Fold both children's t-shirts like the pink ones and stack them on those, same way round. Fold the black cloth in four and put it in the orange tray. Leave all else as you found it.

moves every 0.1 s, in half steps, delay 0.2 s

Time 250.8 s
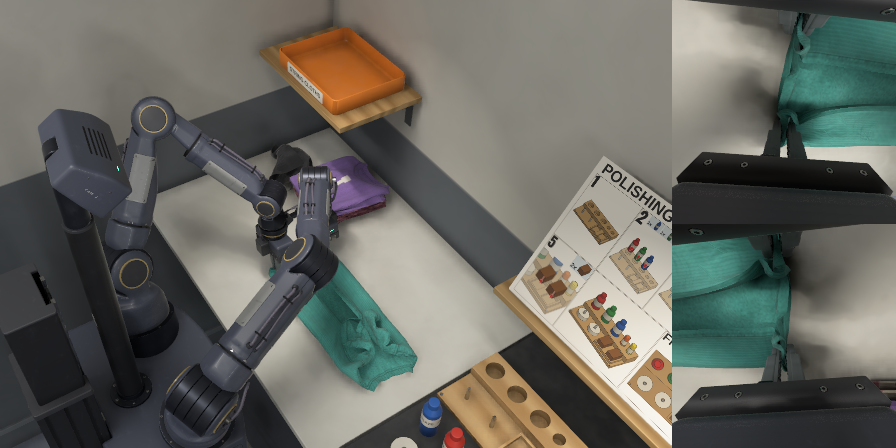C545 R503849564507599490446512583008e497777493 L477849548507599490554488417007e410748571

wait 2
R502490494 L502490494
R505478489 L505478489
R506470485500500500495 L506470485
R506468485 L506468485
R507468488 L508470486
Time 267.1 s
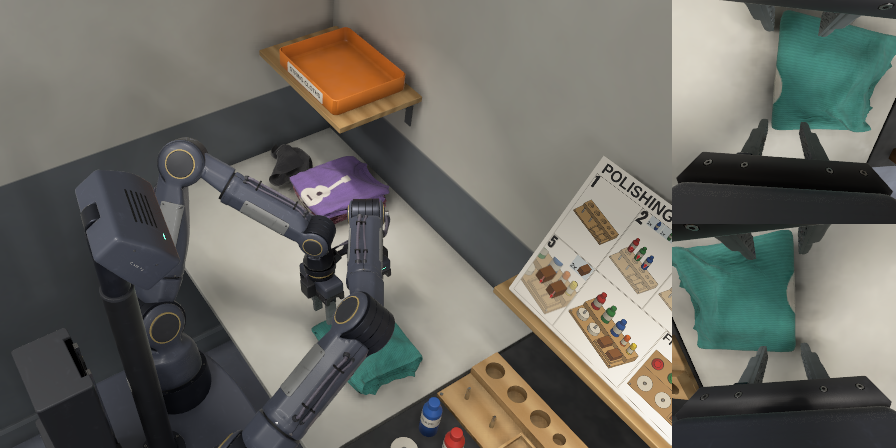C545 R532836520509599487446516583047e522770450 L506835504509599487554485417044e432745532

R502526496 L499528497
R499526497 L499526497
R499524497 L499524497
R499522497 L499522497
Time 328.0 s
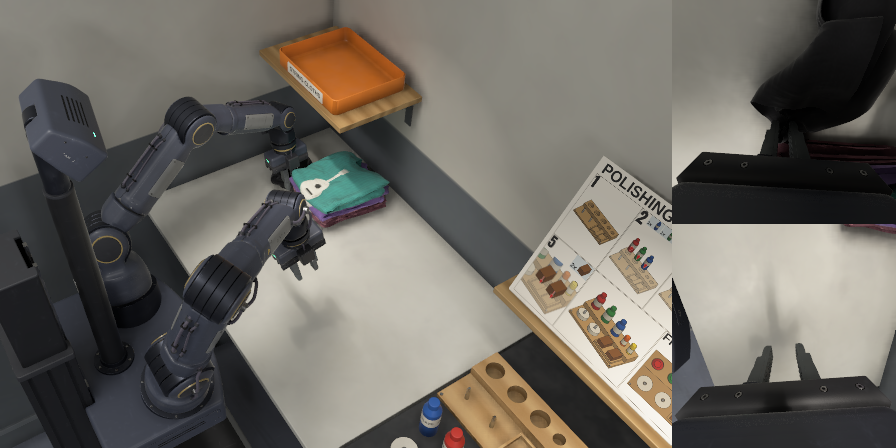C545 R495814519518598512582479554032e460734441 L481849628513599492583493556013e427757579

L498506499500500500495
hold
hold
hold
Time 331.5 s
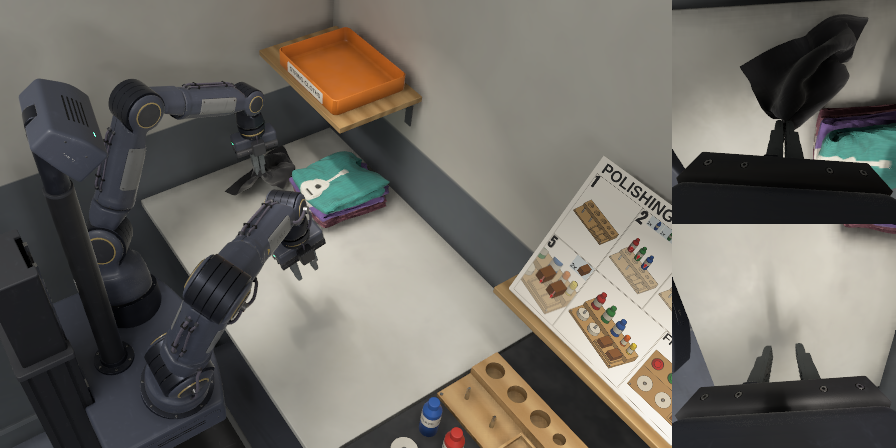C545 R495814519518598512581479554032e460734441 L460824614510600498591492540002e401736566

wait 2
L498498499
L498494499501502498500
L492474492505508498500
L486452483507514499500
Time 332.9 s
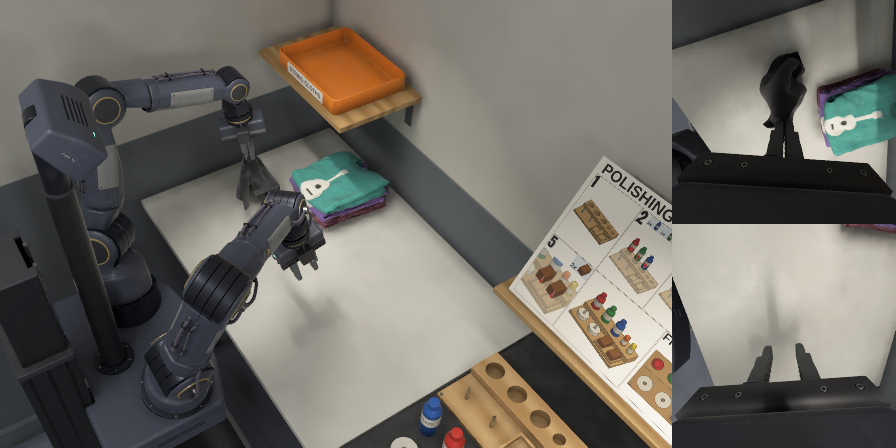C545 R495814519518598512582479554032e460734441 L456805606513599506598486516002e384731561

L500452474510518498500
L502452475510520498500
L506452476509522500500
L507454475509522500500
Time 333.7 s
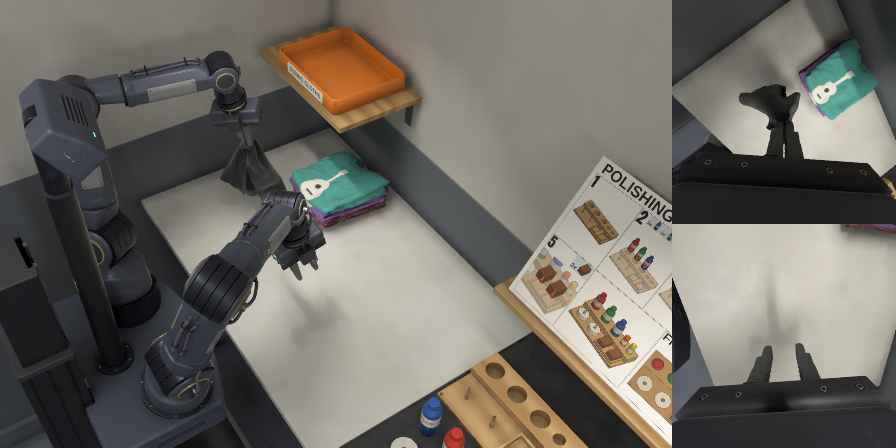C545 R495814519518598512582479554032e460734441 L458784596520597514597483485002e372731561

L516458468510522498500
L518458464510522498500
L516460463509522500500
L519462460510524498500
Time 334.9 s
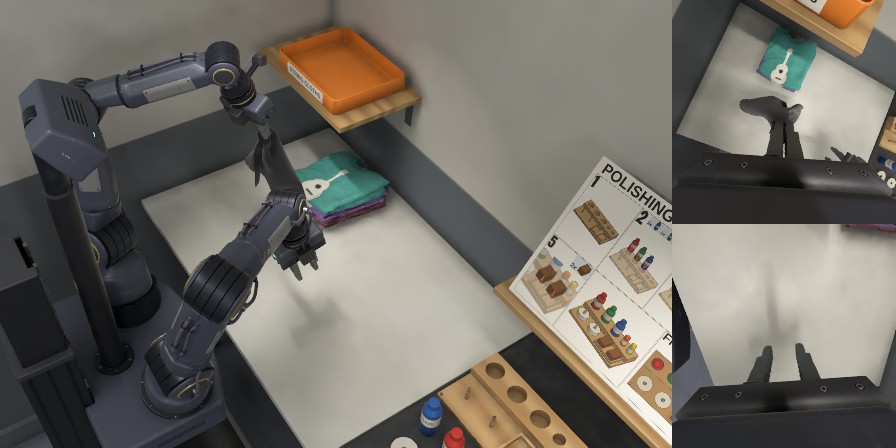C545 R495814519518598512582479554032e460734441 L470760574531593521579488439002e377730557

hold
hold
hold
hold
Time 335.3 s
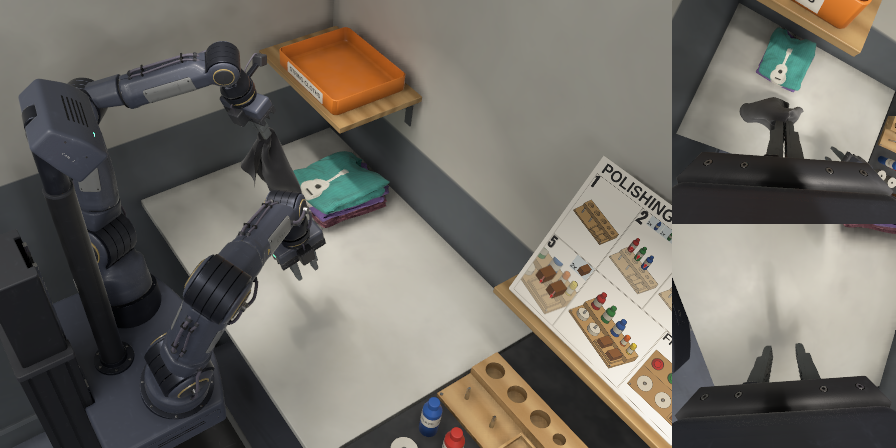C545 R495814519518598512582479554032e460734441 L470760574531593521578488439002e377730557

hold
hold
hold
hold
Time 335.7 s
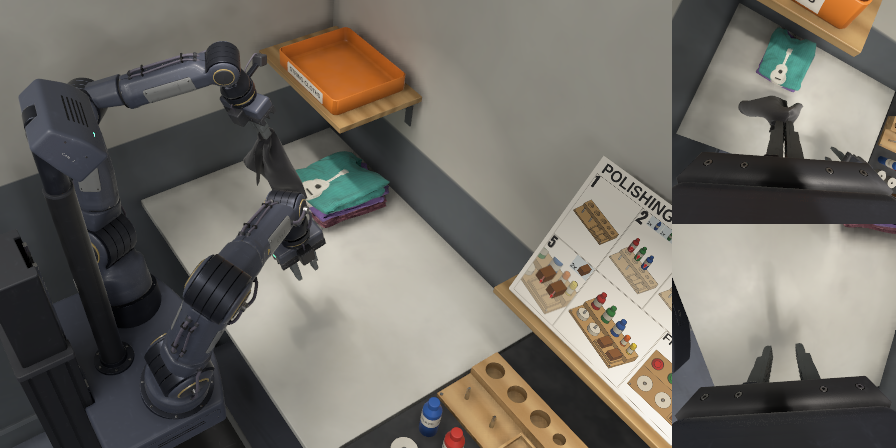C545 R495814519518598512582479554032e460734441 L470760574531593521578488439002e377730557

hold
hold
hold
hold
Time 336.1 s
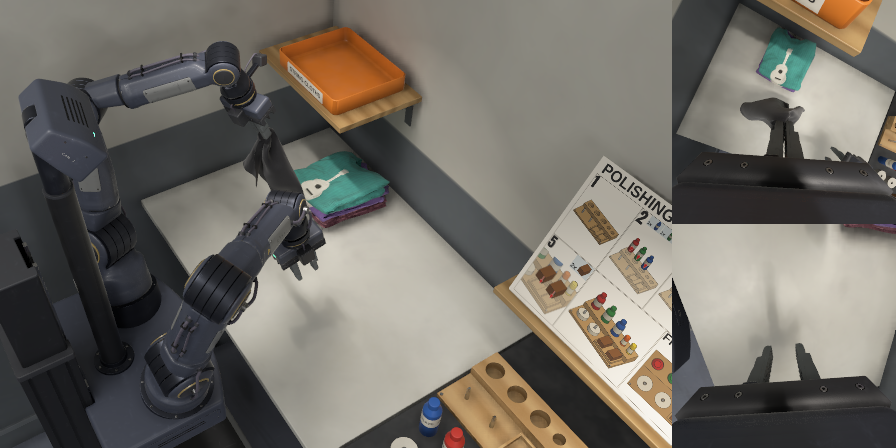C545 R495814519518598512581479554032e460734441 L470760574531593521579487439002e377730557

hold
hold
hold
hold
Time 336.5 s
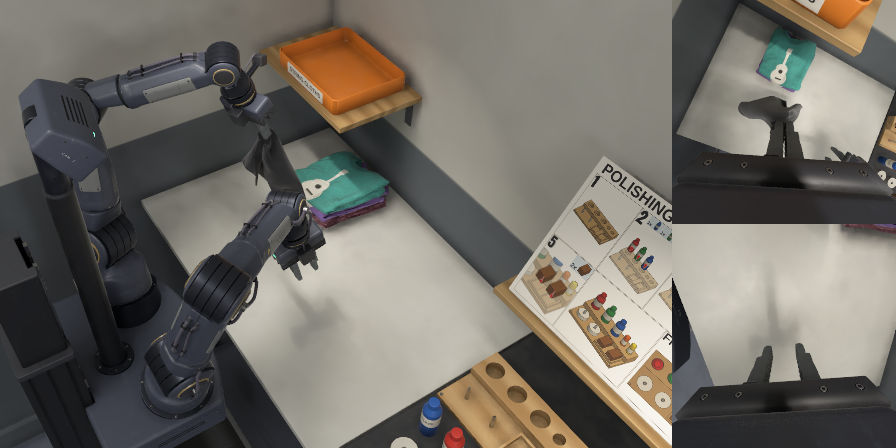C545 R495814519518598512581479554032e460734441 L470760574531593521579487439002e377730557

hold
hold
hold
hold
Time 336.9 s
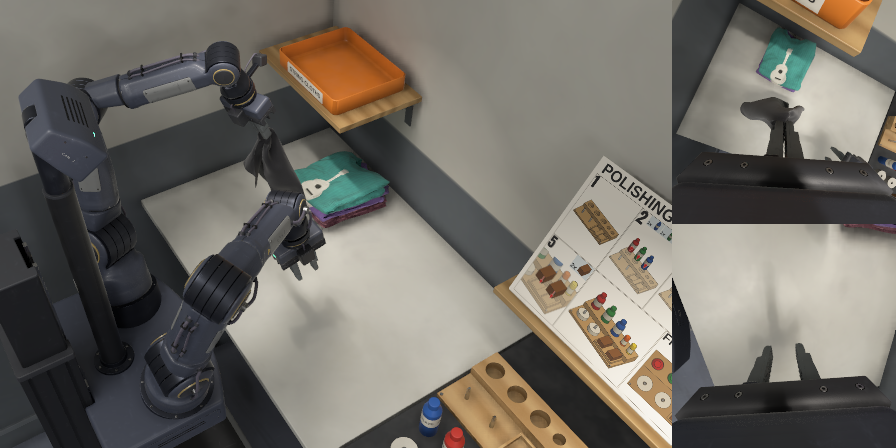C545 R495814519518598512581479554032e460734441 L470760574531593521579487439002e377730557

hold
hold
hold
hold
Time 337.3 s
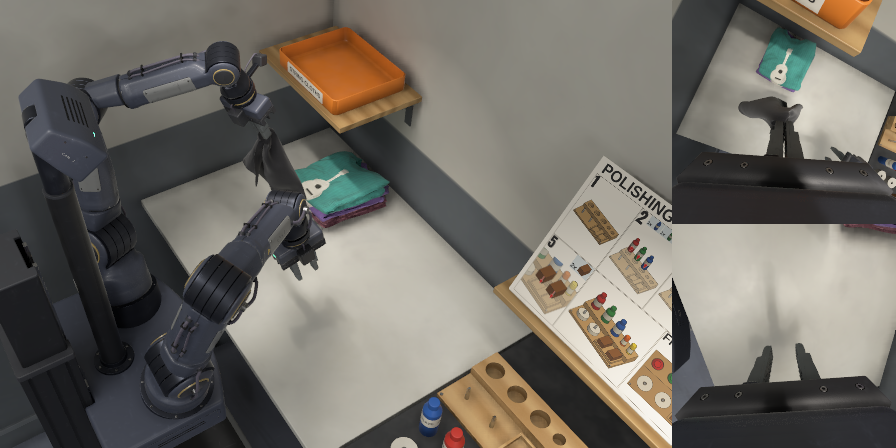C545 R495814519518598512582479554032e460734441 L470760574531593521579487439002e377730557

hold
hold
hold
hold
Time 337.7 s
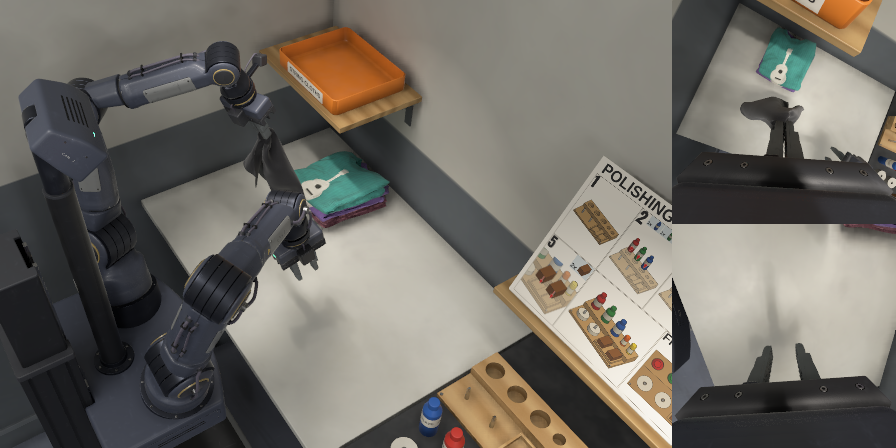C545 R495814519518598512581479554032e460734441 L470760574531593521579487439002e377730557

hold
R513498471499500502500 L501502452499496502500e506498481
R528498445 L506506407496492505500
R536496428499500502500 L509508384496490505500
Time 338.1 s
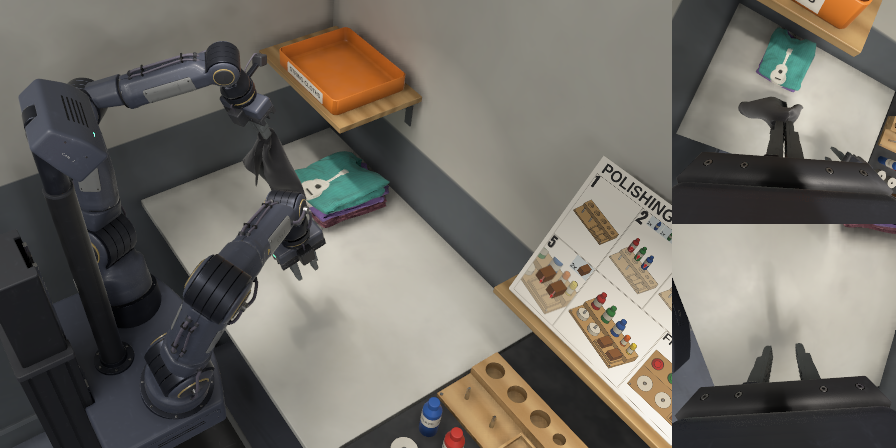C545 R495814519518598512582479554032e460734441 L470760574531593521579487439002e377730557

R535496430498500504500 L509510393495490507500
R534498432 L508512401493490506500
R533498434497500503500 L508514407493490506500
R531496435 L507514414493490506500
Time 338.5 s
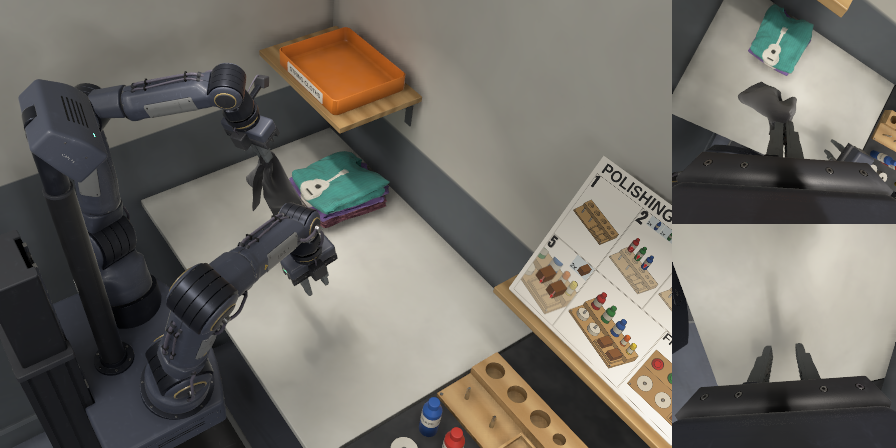C545 R502813506516598511582481554032e454734435 L472762553526594520583489445002e382729550

R532496437497500501500 L507516418495490507500
R531498439499500502500 L507518423496490505500
R527498444498502504500 L507518429496490505500
R526496446497502503500 L506518435493490506500
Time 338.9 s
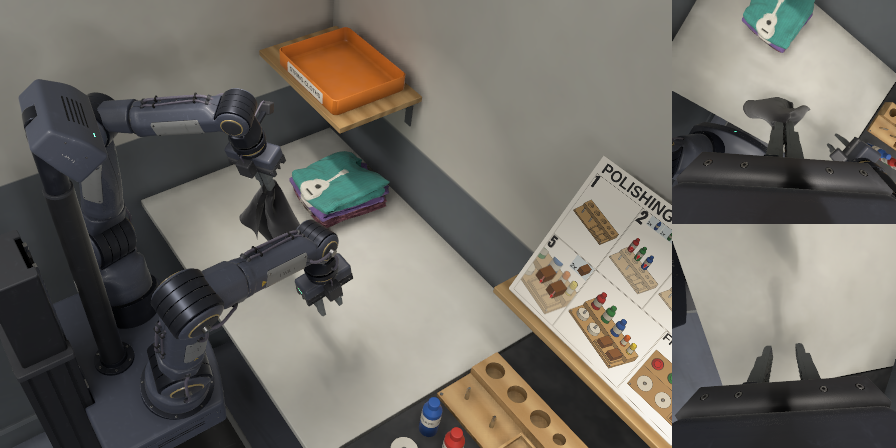C545 R509813492514599509582483555032e449733432 L474766534520596518587491452002e389729542

R523496451 L508518442493490506500
R521496457497500501500 L505520448493490506500
R518498464497500503500 L505522452496490505500
R514498469 L505522459496488505500
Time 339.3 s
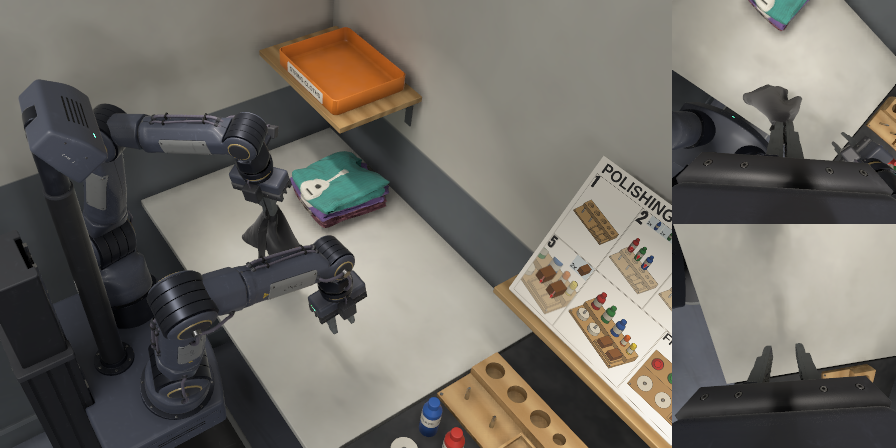C545 R515813480512599508583486554032e447733432 L476770520515598515591493460002e395730535

R511498474499500502500 L503524462493488506500
R507498483499500502500 L503522468493490506500
R504498491497500503500 L502522475493490506500
L502524481495490507500
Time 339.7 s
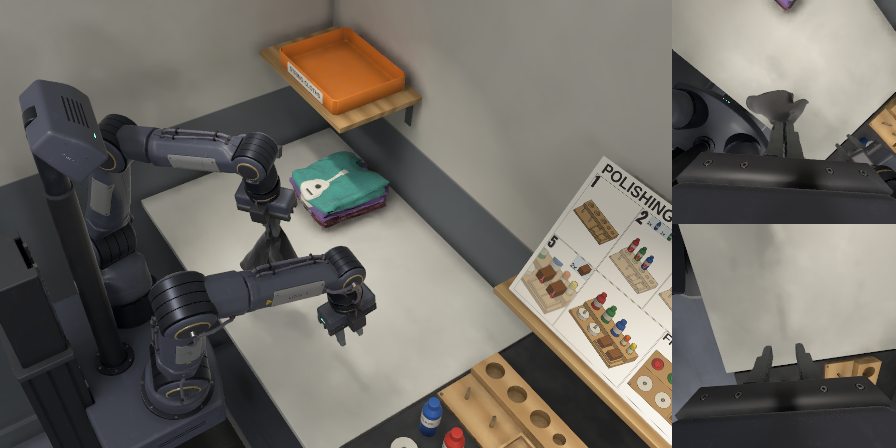C545 R519813473510599507583488555032e447733432 L478775511509599513594495468002e400732529

L500524485496490505500
L498524488496488505500
L498526495493490506500
L499526502494494504500
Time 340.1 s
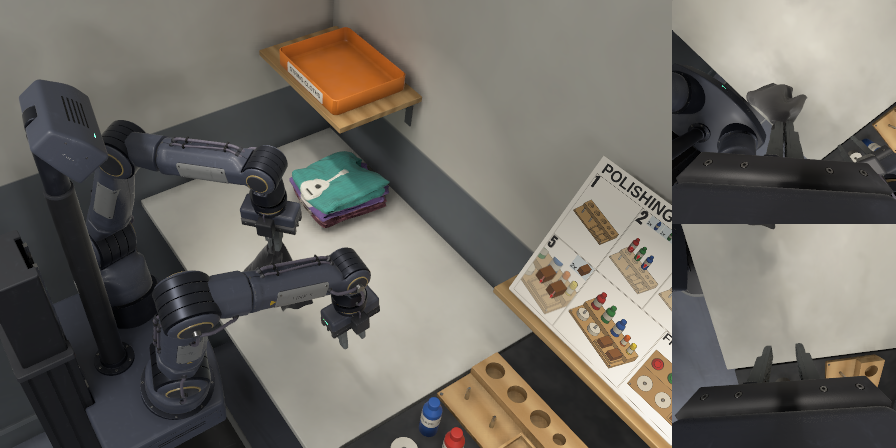C545 R520813472508599506583490555032e448733432 L479780506504599509597498475002e404734527

L499528508493498501500
L500530515493500501500
L501534522493500501500
L503538528493500501500
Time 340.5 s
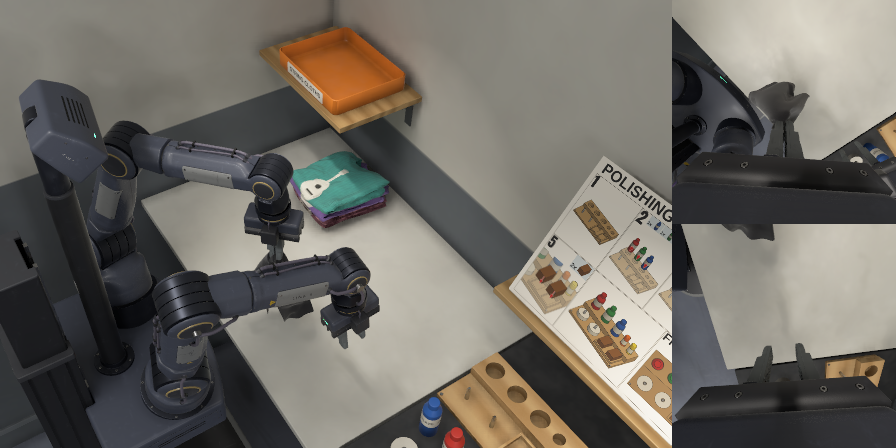C545 R520813472509599506583490555032e448733432 L479786506501600505598500480002e405734528

L503536528493500501500
L504538530493500501500
L504538532493500501500
L505542535493500501500
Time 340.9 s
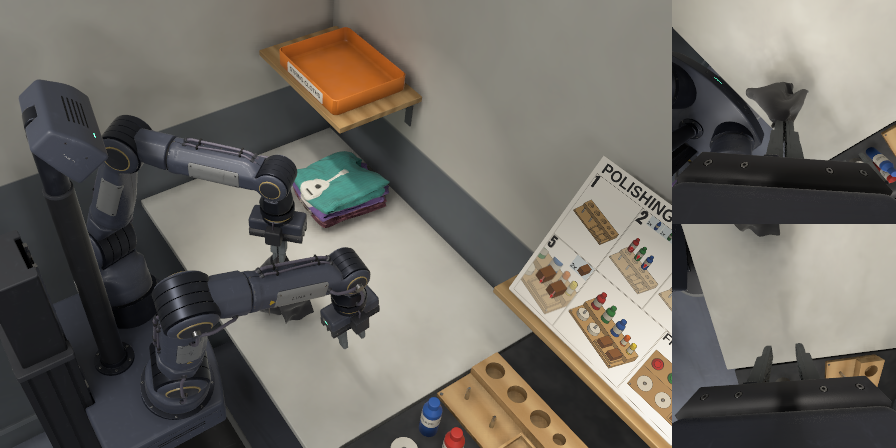C545 R520813472509599506583490555032e448733432 L481795512500600499598500480002e405733533

L505542535493500501500
L506544537493500501500
L507544540494500499500e511504514
L505546544494500499500e514504513
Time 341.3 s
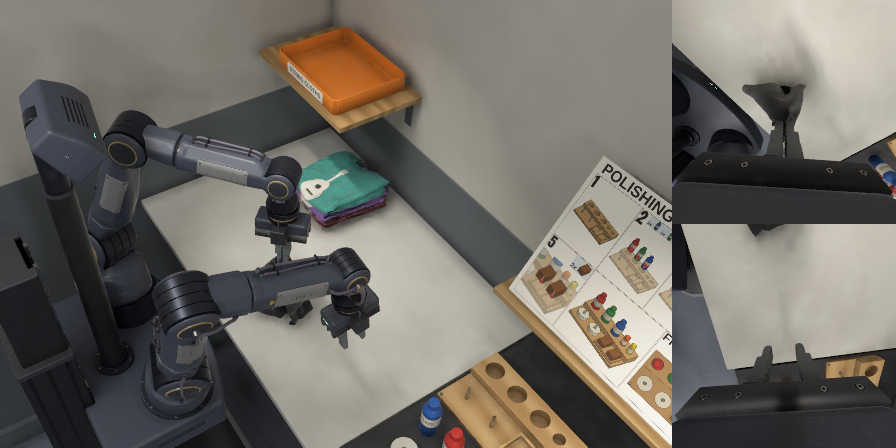C545 R520813472509599506583490555032e448733432 L482803518498600494598500480002e407734536

L507548544493498501500
L508548547493498501500
L507546544493500501500
L508544543493500501500
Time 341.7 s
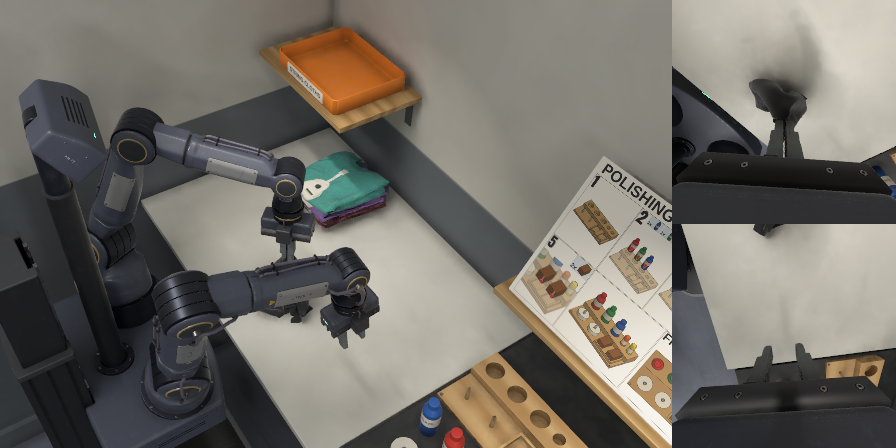C545 R520813472509599506583490555032e448733432 L484814527498599489598500480002e410735539

L506542542493500501500
L506538537493500501500
L506536537494500499500
L506536537496500500500
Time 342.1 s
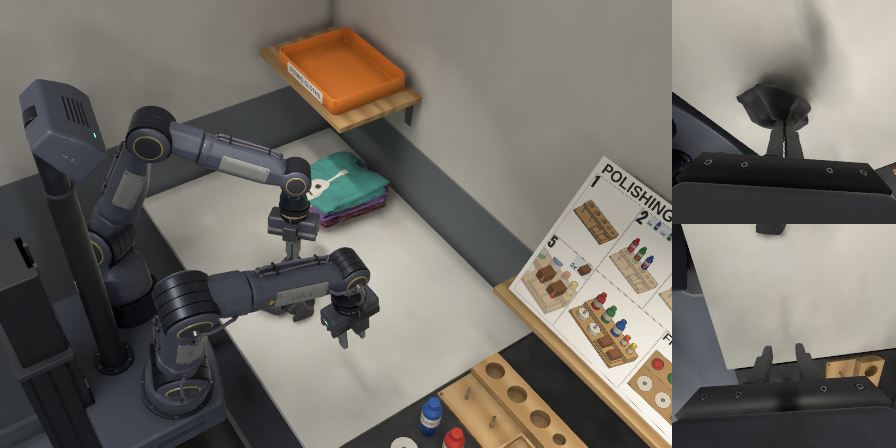C545 R520813472509599506583490555032e448733432 L486824536496599484598500480002e415737544

L506536535495500502500
L507534534493500501500
L506532535493500501500
L505530535496500500500
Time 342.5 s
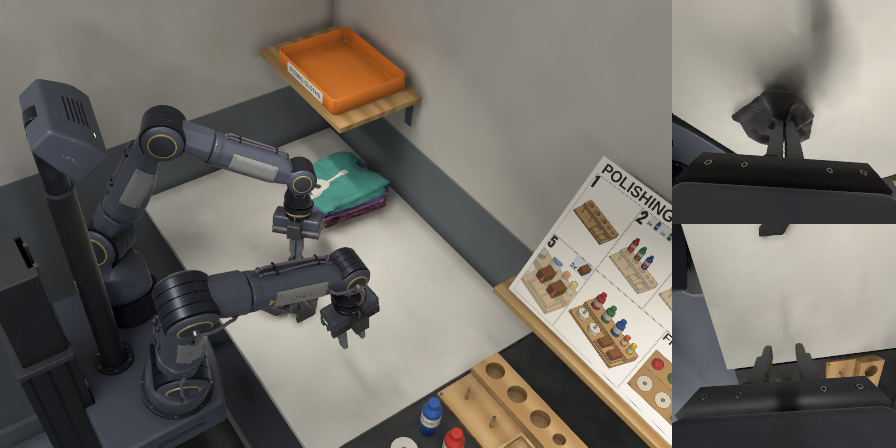C545 R520813472509599506583490555032e448733432 L488832544495598479598500480002e420740549

L505532533496500500500
L504530530493500501500
L505528533493500501500
L505526533494500499500
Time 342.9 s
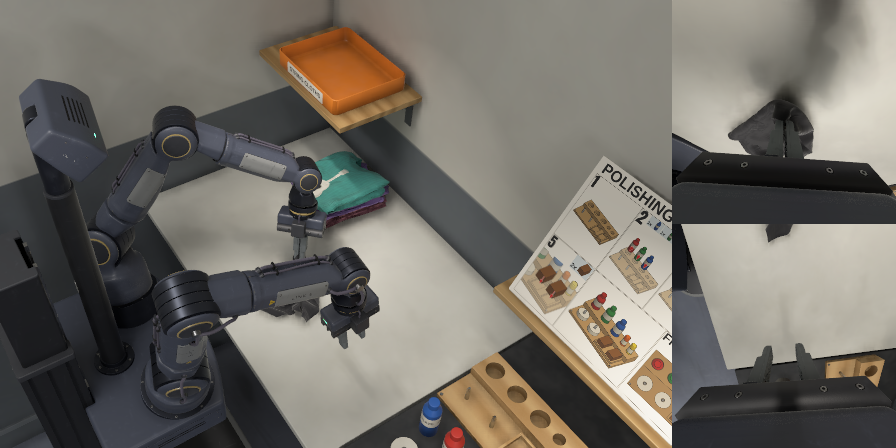C545 R520813472509599506583490555032e448733432 L490839551495597475598500480002e425744554

L503524528496500500500
L502514516
L499504506
hold
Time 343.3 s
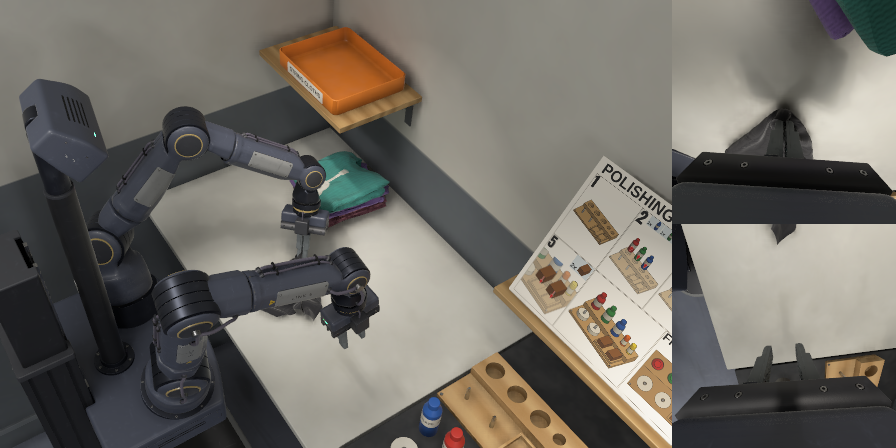C545 R520813472509599506583490555032e448733432 L491845557494595471598500479002e429748559

hold
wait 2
R497498503 L497498501
hold
hold
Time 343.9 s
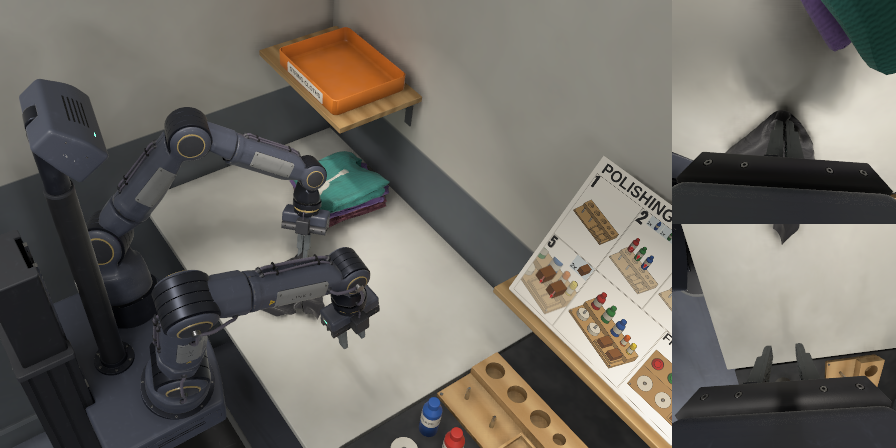C545 R520813472509599506583490555032e448733432 L491845558494595471598500479002e429749559

L497500501
hold
L497500501498498499510
L497502501498500499508
L497502501500500500518
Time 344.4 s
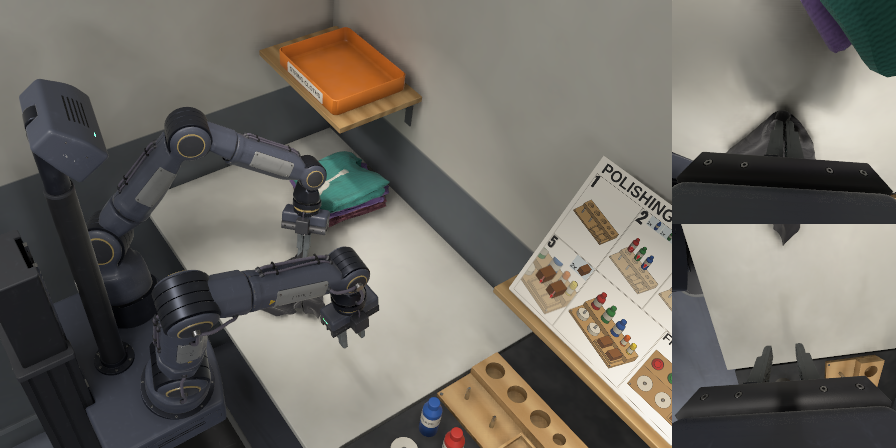C545 R519813472509599506583490555032e448733432 L491845558494595470598500480002e429749560

L498502499
L500502500500500500518
L499502502
hold
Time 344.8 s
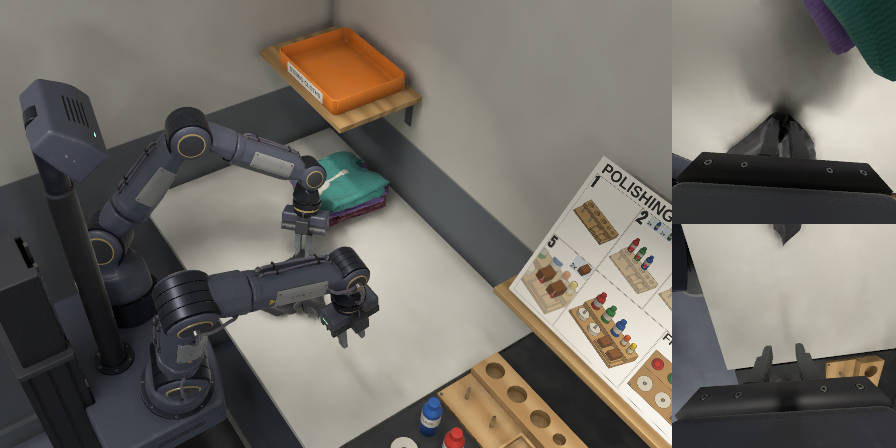C545 R519813472509599506583490555032e448733432 L491846558494595470598500480020e429749560

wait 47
L497498501
L498492504
L499484508500500500503
L502472512
